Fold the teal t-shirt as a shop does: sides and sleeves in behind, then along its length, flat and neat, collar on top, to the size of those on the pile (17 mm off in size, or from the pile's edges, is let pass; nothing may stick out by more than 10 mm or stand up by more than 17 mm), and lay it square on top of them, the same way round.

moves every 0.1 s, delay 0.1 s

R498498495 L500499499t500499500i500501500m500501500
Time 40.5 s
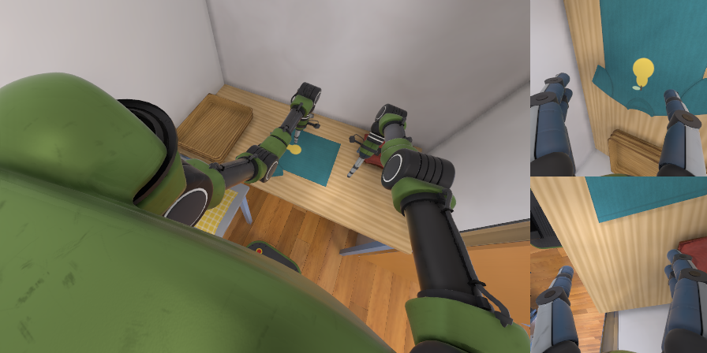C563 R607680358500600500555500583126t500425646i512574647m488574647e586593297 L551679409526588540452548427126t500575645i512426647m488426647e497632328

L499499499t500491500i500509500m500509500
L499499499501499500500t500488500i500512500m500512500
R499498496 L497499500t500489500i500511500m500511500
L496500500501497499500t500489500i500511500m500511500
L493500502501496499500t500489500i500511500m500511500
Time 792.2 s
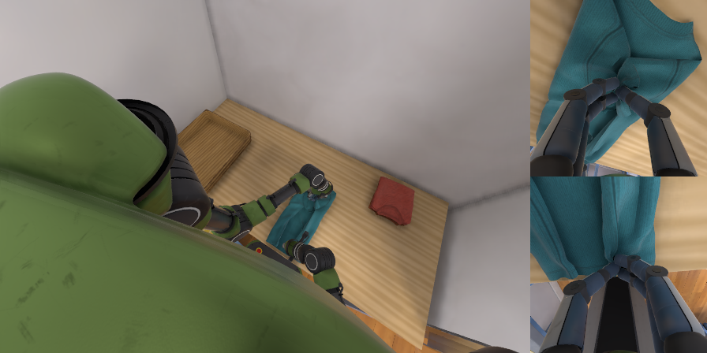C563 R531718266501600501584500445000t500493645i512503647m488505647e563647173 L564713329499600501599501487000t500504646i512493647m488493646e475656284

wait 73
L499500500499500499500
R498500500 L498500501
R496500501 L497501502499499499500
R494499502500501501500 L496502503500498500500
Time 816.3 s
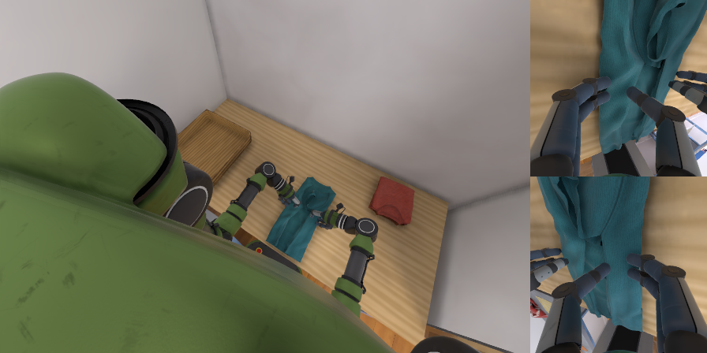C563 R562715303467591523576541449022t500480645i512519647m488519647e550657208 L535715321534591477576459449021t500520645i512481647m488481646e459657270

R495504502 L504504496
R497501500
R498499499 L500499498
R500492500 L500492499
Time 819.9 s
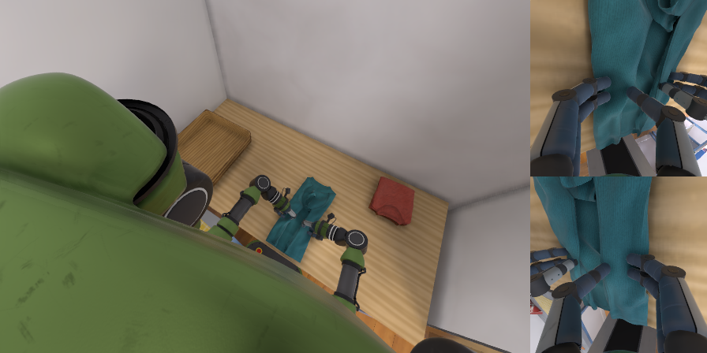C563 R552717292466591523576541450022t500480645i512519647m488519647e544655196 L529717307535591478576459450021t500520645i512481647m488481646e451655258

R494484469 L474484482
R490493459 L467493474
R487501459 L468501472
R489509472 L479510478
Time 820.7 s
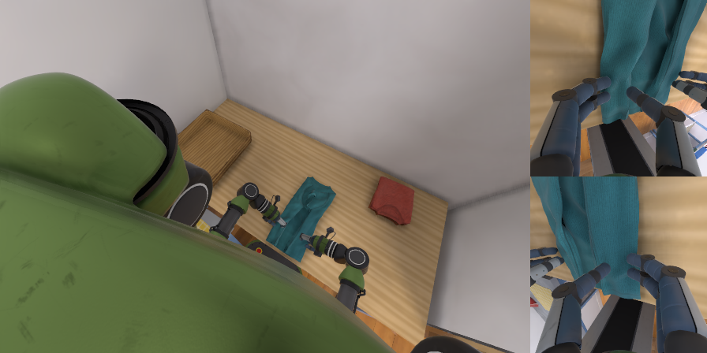C563 R547716277466591523576541450022t500480645i512519647m488519647e536650185 L517716297535591478576459450021t500520645i512481647m488481646e446650245

R491503505 L508503494
R491502505 L508502494
R492501505 L507501495
R495502503 L505502497
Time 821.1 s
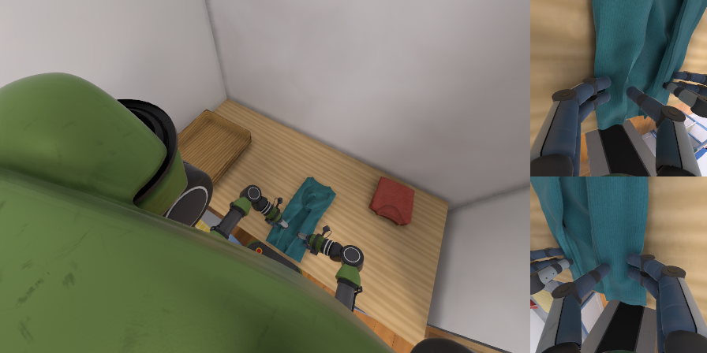C563 R544717279466591523576540450022t500480645i512519647m488519647e538650184 L520717295534591478576459449021t500520645i512481647m488481646e444650246

hold
hold
R500499500 L500499499
R499491500 L500491499
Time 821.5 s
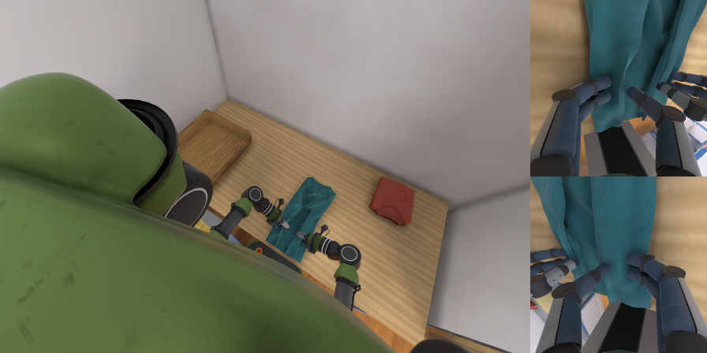C563 R543718280466591523576541450022t500480645i512519647m488519647e539651184 L521718295535591478576459450021t500520645i512481647m488481646e443650247

R499483497 L498483498
R500481482 L488481490
R499484465 L476485480
R494493455 L467493471
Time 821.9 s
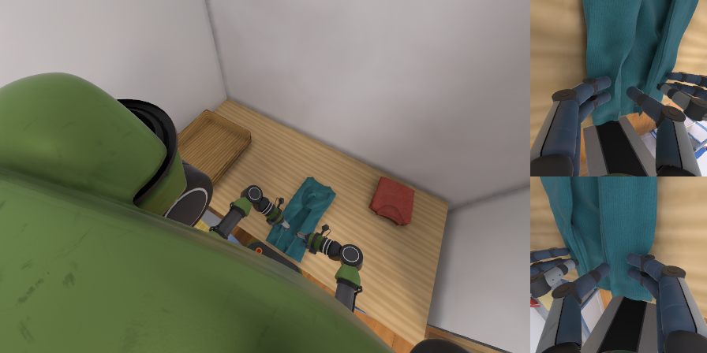C563 R543714278466591523576541450022t500480645i512519647m488519647e538650182 L520713294535591478576459450021t500520645i512481647m488481646e442649244

R489501456 L468501470
R489510471 L478510478
R493515487 L491514489
R494514500 L501514496
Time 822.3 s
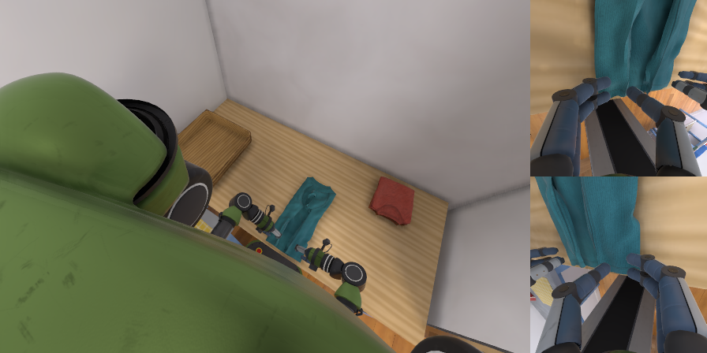C563 R540713265466591523576541450022t500480645i512519647m488519647e528643175 L510713285535591478576459450021t500520645i512481647m488481646e441644233

R492510506 L505510498
R490506508 L506506498
R489503508 L505503497
R489502507 L505502496
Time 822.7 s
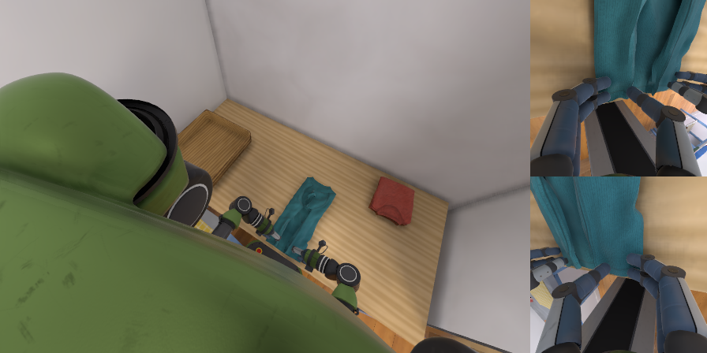C563 R537717265466591522576541450022t500480645i512519647m488519647e531644172 L510717283535591478576459450021t500520645i512481647m488481646e439644233

R490502506 L504502496
R493502504 L503502498
R497502502 L502502499
hold
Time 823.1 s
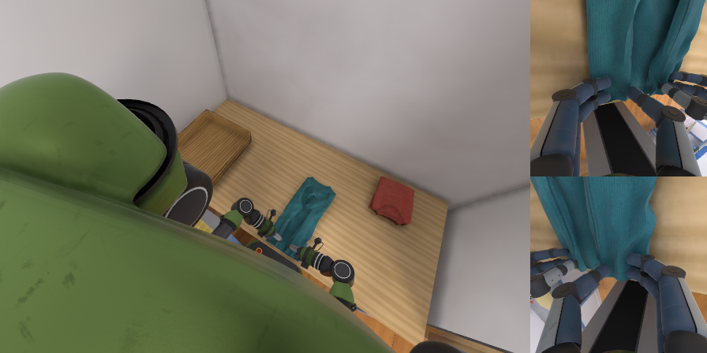C563 R534718267466591523576540450022t500480645i512519647m488519647e537644171 L512718282534591478576459450021t500520645i512481647m488481646e437644235

R500499500 L500499500
R500491500 L500491501
R501482499 L499483501
R506477496 L496477503
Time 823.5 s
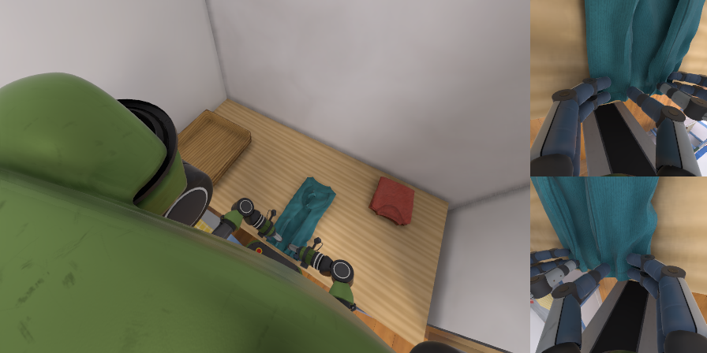C563 R534717267466591523576541450022t500480645i512519647m488519647e537644170 L512717282535591478576459450021t500520645i512481647m488481646e437644235

R510477494 L493477504
R509484494 L494484504
L497492502
R502498499
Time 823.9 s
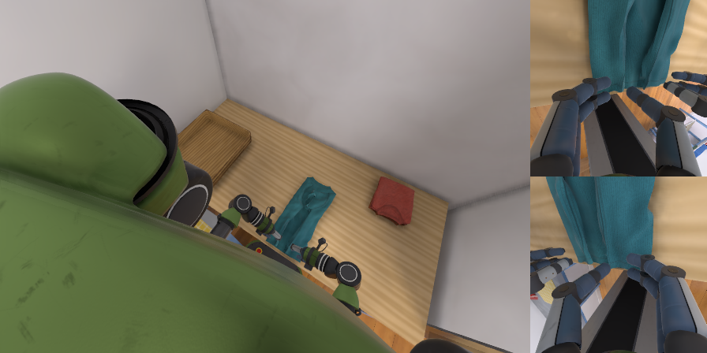C563 R537709266466591523576541450022t500480645i512519647m488519647e532642170 L510709283535591478576459450021t500520645i512481647m488481646e439642232

hold
hold
hold
hold
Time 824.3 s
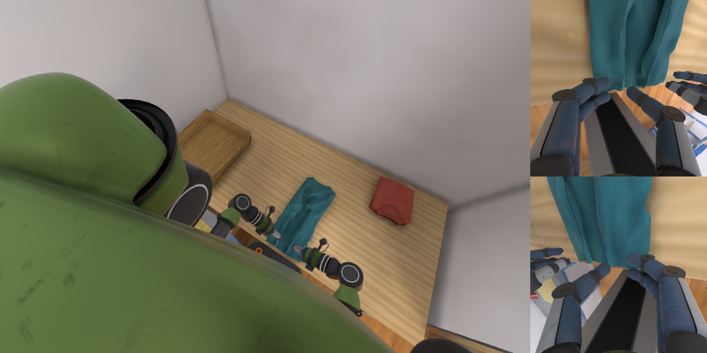C563 R537709265466591523576541450022t500480645i512519647m488519647e531642170 L510709283535591478576459450021t500520645i512481647m488481646e439642232

hold
R500500501 L501500501
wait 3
Rt500496500i500504500m500504500 L501500502500500501500
R501499500499500499500t500488500i500512500m500512500 L503499505
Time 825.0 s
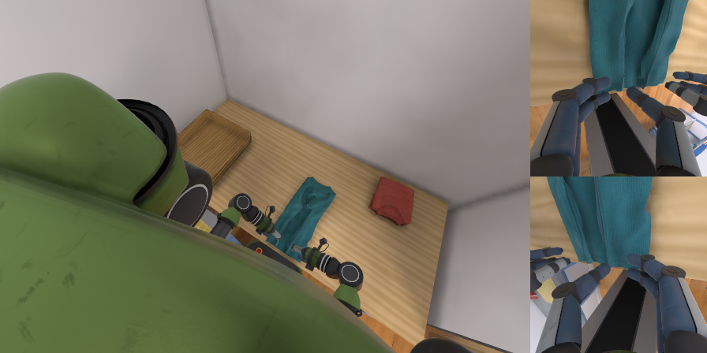C563 R537709266466591523576541450022t500480645i512519647m488519647e532643170 L511709283535591478576459450021t500520645i512481647m488481646e438643232

R502498500498500497500 L507497513501500502500
R503497501497500495500 L512495522503500504500
R504496501496500493500 L518492532504500506500
R505496501494501492500 L523491539505500507500
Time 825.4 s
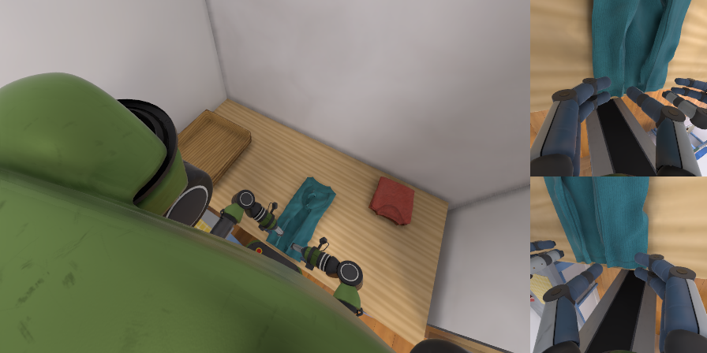C563 R538709266470593520578536449045t500468645i512531647m488530647e533643170 L513708289531593479577462449021t500520645i512481647m488481646e439645236

R504496501494500492500 L528491542505500508500
R502496502494500492500 L531493542505500508500
R499497503495500493500 L535496539505500508500
R497499505496500494500 L539498535504500507500
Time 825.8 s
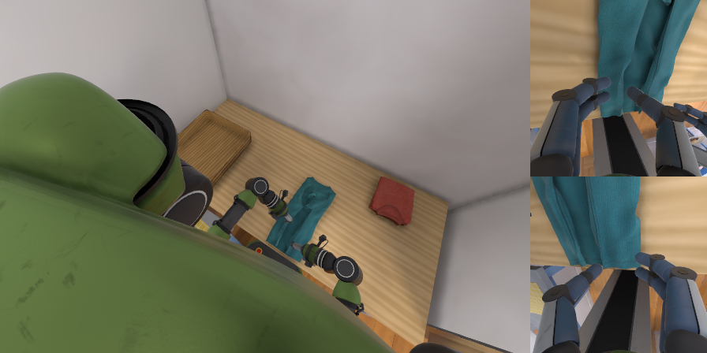C563 R539707266479597514581525446046t500468645i512531647m488531647e539643168 L523706303522596485580473447021t500520645i512481647m488481646e443651250

R495500506497500495500 L543500532505500507500
R494500507498500496500 L545501531505500507500
R493501507498500496500 L545501530505500506500
R492501507498500496500 L545502530505500506500
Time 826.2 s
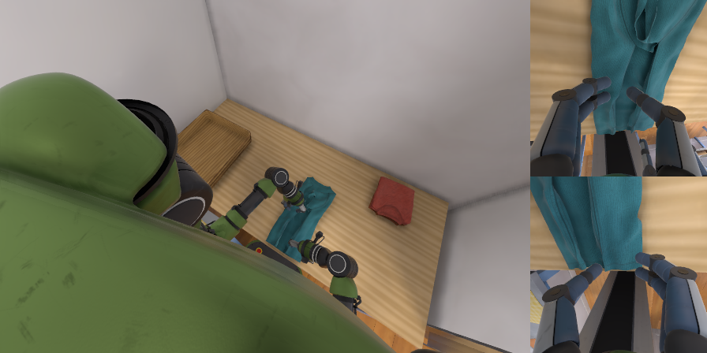C563 R537707268485598510582518445046t500468645i512531647m488531647e546644168 L537706314513599490582483445021t500520645i512481647m488481646e453656266

R491502508497500496500 L545503528505500506500
R488502511497500496500 L545504525505500506500
R483505515496500494500 L545507519504500506500
R477507519496500493500 L544510512504500505500
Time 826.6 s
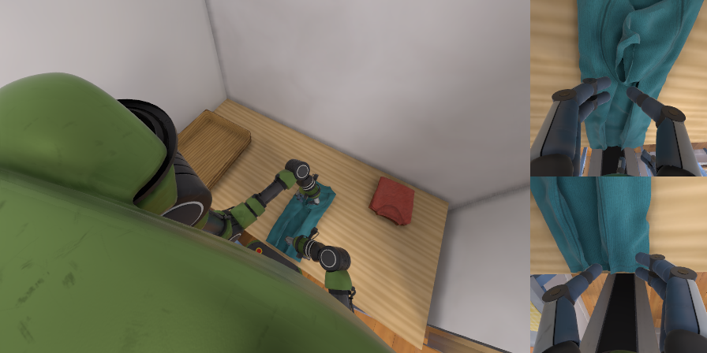C563 R534708271490599506583512445046t500468645i512531647m488531647e553646171 L553707324506600496583493445021t500520645i512481647m488481646e467657280

R474509520496500493500 L539512506503500504500
R475508519496500494500 L532511501503500503500
R481506514497500496500 L521508499502500502500
R488504508 L512505498
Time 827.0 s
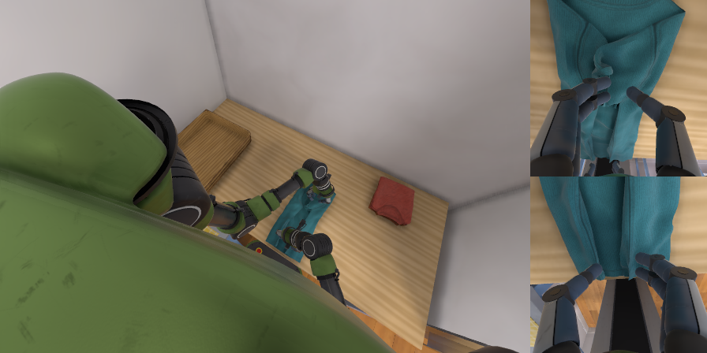C563 R526711278498600501583502445046t500468645i512531647m488531647e561651182 L566712326500600499583500444021t500520645i512481647m488481646e479655287

R494508503500500499500 L504508499
R497513500 L501513499
R499516499 L500515499
R500516500 L499513500
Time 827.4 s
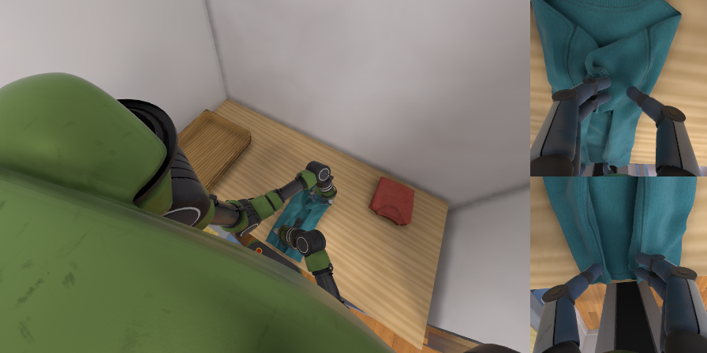C563 R524715279500600500583500445046t500468645i512531647m488531647e562652187 L568715326499600500583500444021t500520645i512481647m488481646e482654289

R500513500 L497508501
R500510500 L494504503
L490502505
L487500507
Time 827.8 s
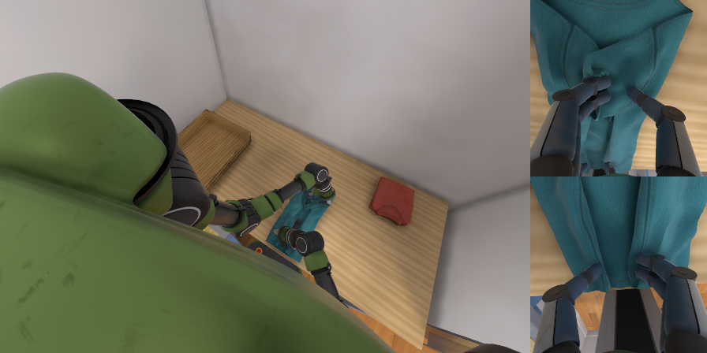C563 R524719279500600500583500445046t500468645i512531647m488531647e562653187 L567718326500600500583500444021t500520645i512481647m488481646e482654289

R499494499 L485499508
R500487501 L484499509
R506481510 L483499509
R513481520 L483500508
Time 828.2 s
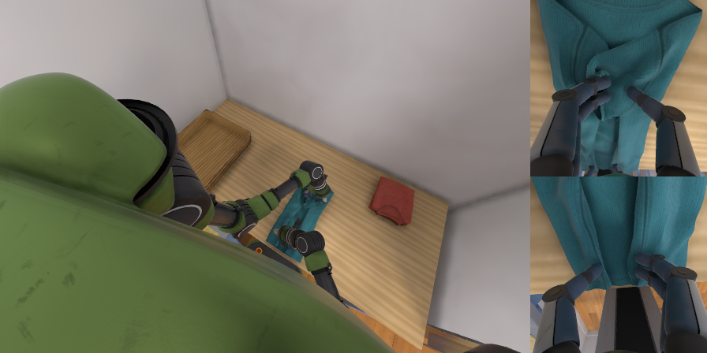C563 R524717280500600500583500445046t500468645i512531647m488531647e562653187 L563718330500600500583500444022t500520645i512481647m488481646e479655288

R518489528 L484500508
R519499530 L485501507
R514510521 L488502506
R507516511 L491503504
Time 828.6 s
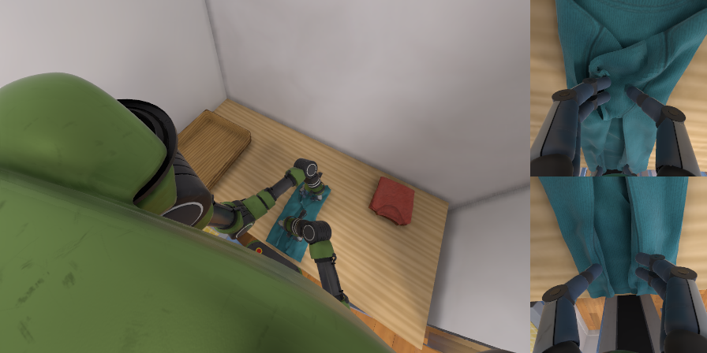C563 R531714289499600500583501444046t500468645i512531647m488531647e557654192 L557718332500600500583500444021t500520645i512481647m488481646e477655288

R502516502 L495502502
R500513499 L497500501
L499495500
L500489500
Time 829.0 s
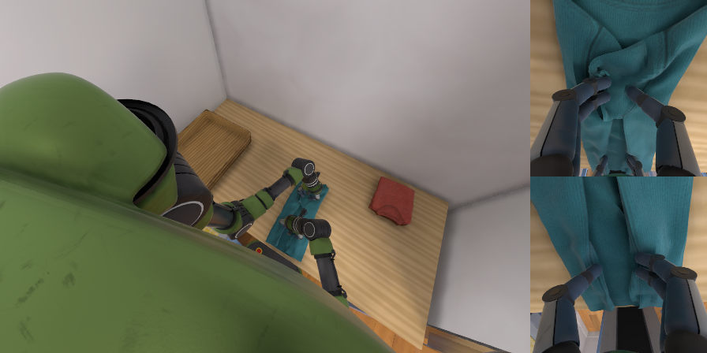C563 R532719290500600500583500445046t500468645i512531647m488531647e556655195 L556719334500600500583500444021t500520645i512481647m488481646e476655287

R499494500 L506484502i500500499
R501487501 L514482503
R507481510 L529485501
R514481519 L541491497
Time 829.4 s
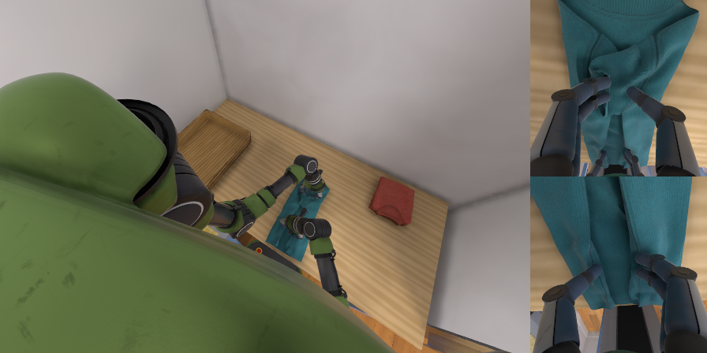C563 R533716291500600500583500445046t500468645i512531647m488531647e556655196 L560713334500600500583500444021t500520645i512481646m488481646e479655290

R519489527 L544498491
R520499528 L538505488i500500501
R514510520 L524511490
R506515509 L511515494
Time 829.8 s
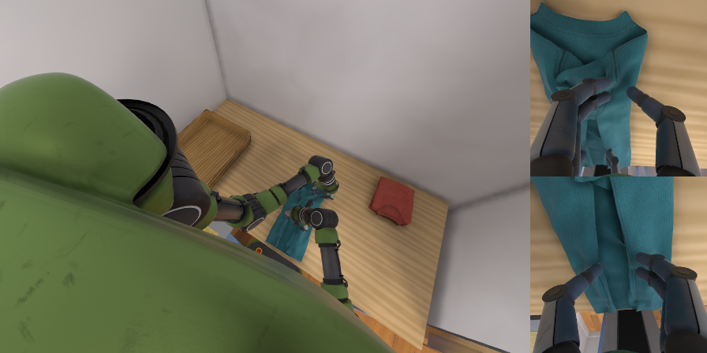C563 R538714299499600500583501445046t500468645i512531647m488531647e554656202 L573714331499600500583501444021t500520645i512481646m488481646e486652292

R501516501 L502515498
R499513499 L499512499
L499507499
R500502500 L499502499
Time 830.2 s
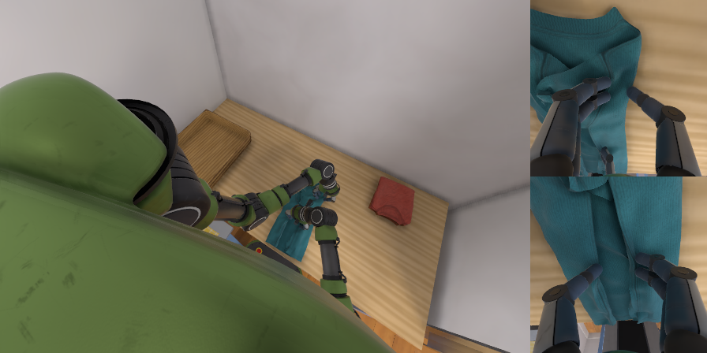C563 R539719301500600500583500445046t500468645i512531647m488531647e554657205 L574719331499600500583500444021t500520645i512481647m488481646e489652293

R500493500 L500494500
R500485499 L499486499
R502477494 L495479498
R504474488 L490475495
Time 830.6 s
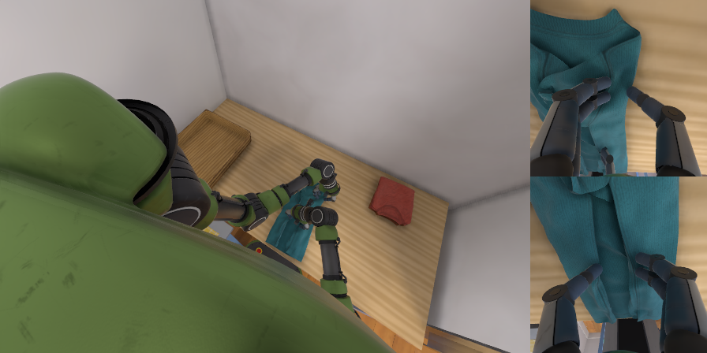C563 R539716301500600500583500445046t500468645i512531647m488531647e554657205 L574717331500600500583500444021t500520645i512481647m488481646e488652293

R508476477 L480476491
R511481469 L473481487
R509488474 L477488489
hold
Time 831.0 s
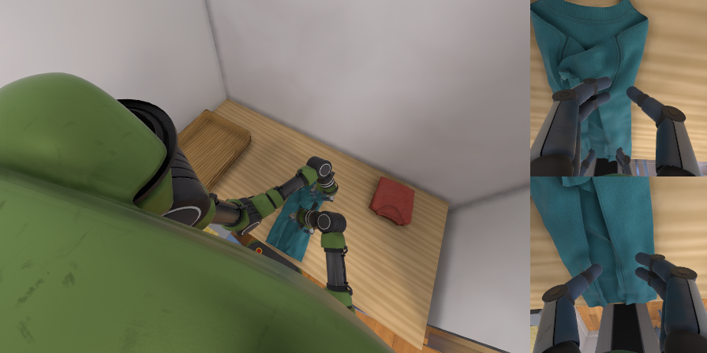C563 R542709293499600501583501445046t500468645i512531647m488531647e553656198 L567709328500600500583500444021t500520645i512481647m488481646e483654290

L496498498
hold
hold
R501500500t500504500i500495500m500496500 L498500500
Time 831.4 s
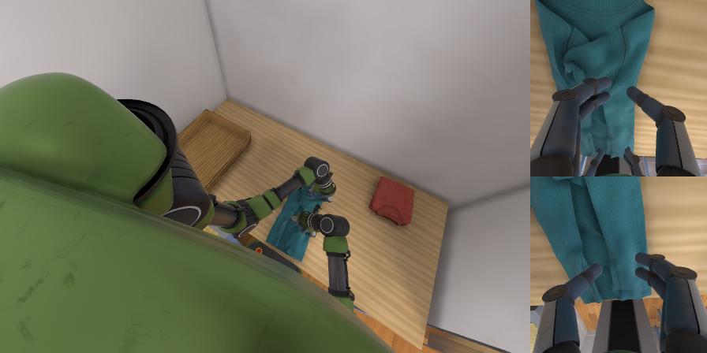C563 R543708291500600500583500445046t500468645i512531647m488531647e553655195 L566708327500600500583500444021t500520645i512481647m488481646e480654288

R502499500t500512500i500488500m500488500 L497499501500500499500
R507498502501500502500t500506499i500495499m500495499 L495498504499500498500
R513497505502500504500t500502500i500497500m500498500 L493498507498500496500
R521496509504500506500t500501500i500498500m500498500 L489498511496500494500
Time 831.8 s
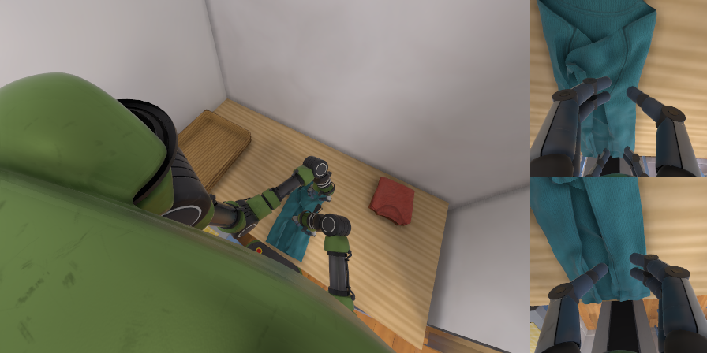C563 R545708292498600501583502445031t500476645i512524646m488524646e553655196 L565708328501600499583499444021t500520645i512481647m488481646e480655288

R526494512505500507500t500511497i500491498m500491498 L486497514495500492500
R530494514506501508500t500502500i500497500m500497500 L484496517494500491500
R531494515506501508500t500504499i500496499m500497499 L484496517494500491500
R530495518505500508500t500509497i500492498m500492498 L485498517495500492500
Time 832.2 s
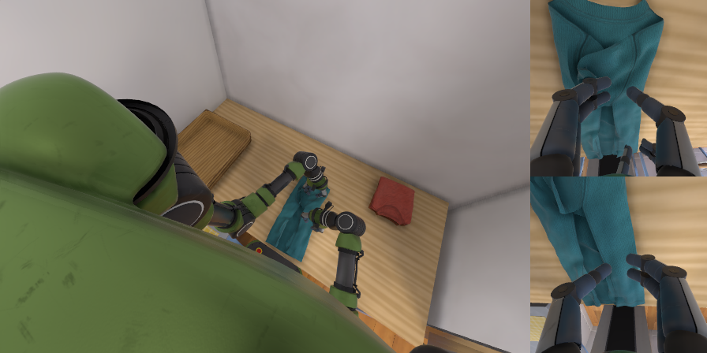C563 R554706296489599507582513445021t500481644i512519646m488519646e550656199 L561707333510599493582487445021t500520645i512481647m488481646e477655288

R528496521505500507500t500501500i500499500m500499500 L486500515495500492500
R524499525505500507500t500505499i500496499m500495499 L487501514495500493500
R521501527504500506500t500494503i500504502m500504502 L489502513496499493500
R519502529504500506500 L490503512496500494500
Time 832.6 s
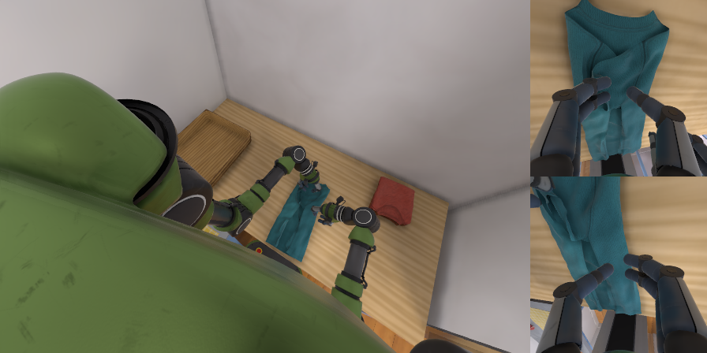C563 R563705304480597513580524446013t500485643i512515645m488515645e551657208 L556707338520597487581476446021t500520645i512481647m488481646e475655290

R518502530504500505500 L490504511496500494500
R518503531504500506500 L490504511496500494500
R517503531504500506500i500501500 L491504511496500494500
R517503530505500506500 L491504511496500494500
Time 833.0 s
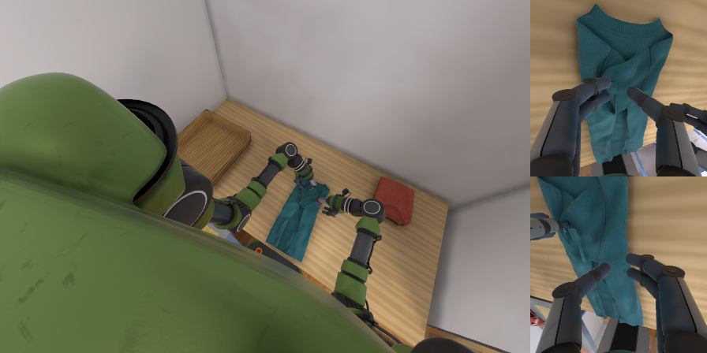C563 R570706315473595517579532447021t500480646i512518647m488519647e556657219 L553709342527595482579467448021t500520645i512481647m488481646e474655291

R516503528505500505500 L492506511497500494500
R514503523504500504500 L493512508497500496500
R510503517 L495518505498500497500
R506503510 L497520502
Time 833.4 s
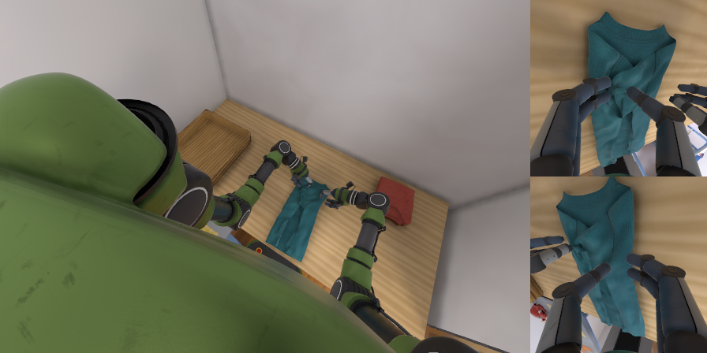C563 R575708324467592522577539449022t500480646i512519647m488519647e562656228 L551712346533592478576460449021t500520645i512481647m488481646e474654294

R503503505 L498518500
L499513499
R499501501 L499508499
R492501505 L500504499
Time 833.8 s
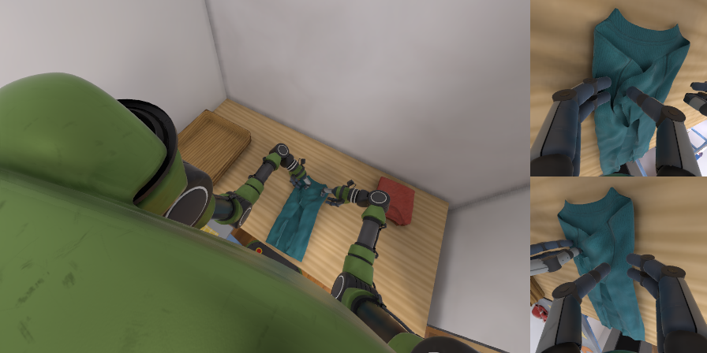C563 R576709326467592522576540449022t500480646i512519647m488519647e564655231 L550718346534591477576459450021t500520645i512482647m488481646e474654296

R484502511 L500502499
R478504514 Li500499500m500499501
R477507515
R481511512
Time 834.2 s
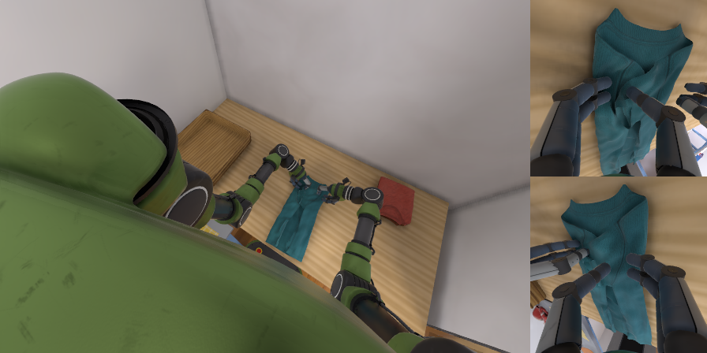C563 R571710330467592522576540449022t500480646i512519647m488519647e564655233 L550719346534591478576459449021t500520645i512482647m488482646e474654296

R486514508 Li500498500
R492515504 Lm500498501
R496514501
R499511499
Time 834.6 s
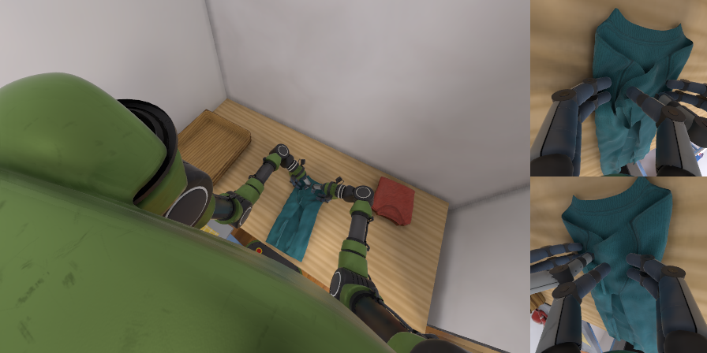C563 R567715333467592522576540449022t500480646i512519647m488519647e563654235 L550719346534591478576459449021t500520645i512482646m488482646e475654296

R500507499
R502504498 Lm500497500
R504501497
R506500495 Lm500497501
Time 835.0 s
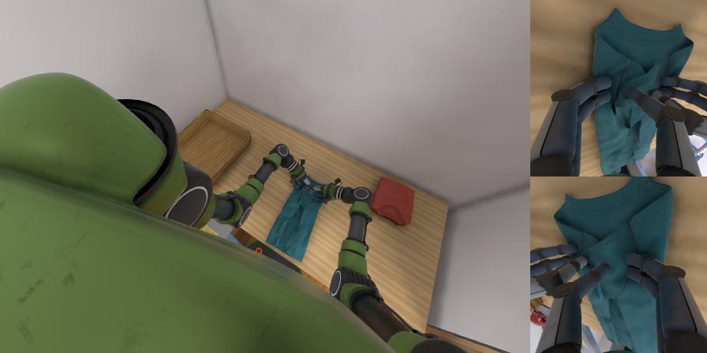C563 R567717333467592522576540449022t500480646i512519647m488519647e564654235 L550719346534591478576459449021t500520645i512481646m488482646e475654296

R507500494
R508500494
R508500494
R508500494 Li500498500m500497501
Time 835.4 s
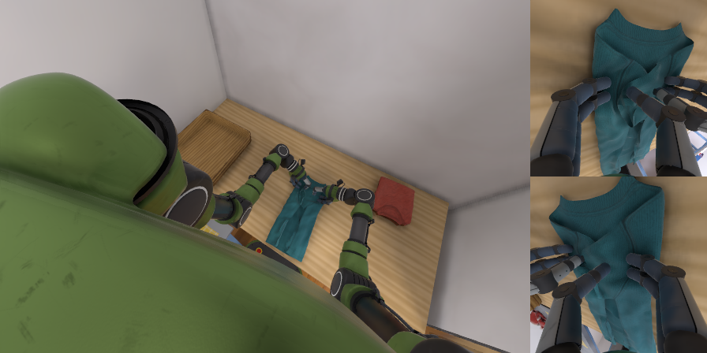C563 R569718332467592522576540449022t500480646i512519647m488519647e564654235 L550719346534591477576459449021t500520645i512481646m488481646e474654296

R507500494
R506500495 Li500498501
hold
R502500498m500501500
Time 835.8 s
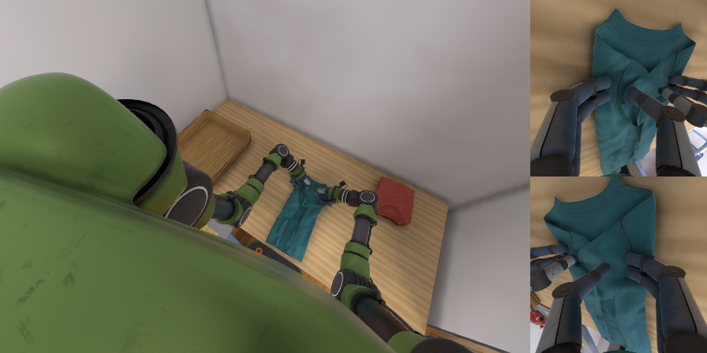C563 R572718330467592522576540449022t500480646i512519647m488519647e564654234 L550719346534591477576459449022t500520645i512481646m488481646e474654296

R500498499 Lm500496501
R500492499
R500484498
R501479495
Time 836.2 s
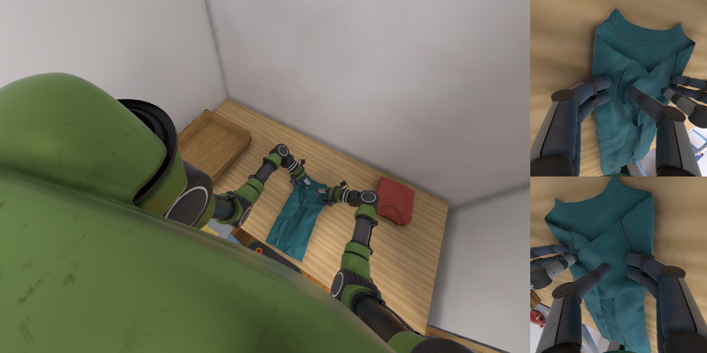C563 R572716330467592522576540449022t500480646i512519647m488519647e564654234 L550718346534591477576459449022t500520645i512481647m488481646e474654296

R501478493
R501485494
R500492496
hold
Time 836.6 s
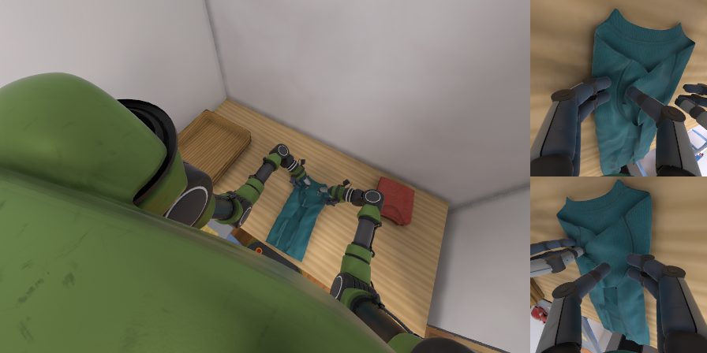C563 R573710328467592522576540449022t500480646i512519647m488519647e563655231 L550718347534591478576459449022t500520645i512481647m488481646e474654296

Lm500496502
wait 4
R499499499 Li500499501m500496501
hold
hold
hold
R504496495 L499491499
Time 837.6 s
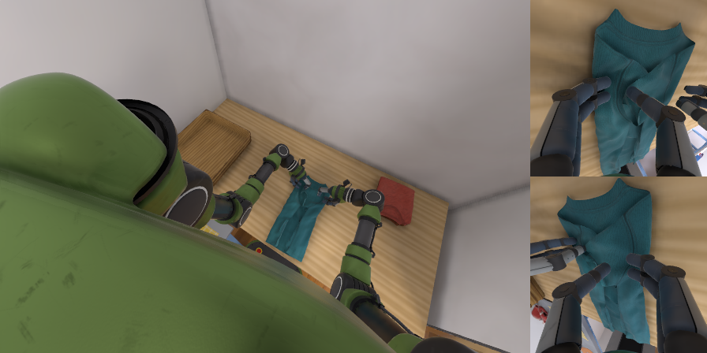C563 R573710328467592522576540449022t500480646i512519647m488519647e563655231 L550718347534591478576459449022t500520645i512481647m488481647e475654296

R508493489 L500482497
R513490481 L501473488502500503500i500499500
R515489474 L504471476505500506500i500500499m500501499
R517490468 L509477462506500509500i500501499m500503499
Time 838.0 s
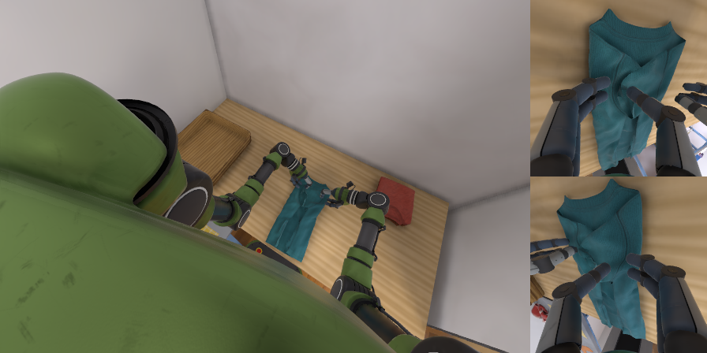C563 R575708323467592522576540449022t500480646i512519647m488519647e563655229 L550712344532592479577462449024t500520645i512480647m488478648e473654294

R516491466 L514487453506500509500
R512493467 L519497455505500508500
R507495471 L521505465504500506500
R502497478 L517512479
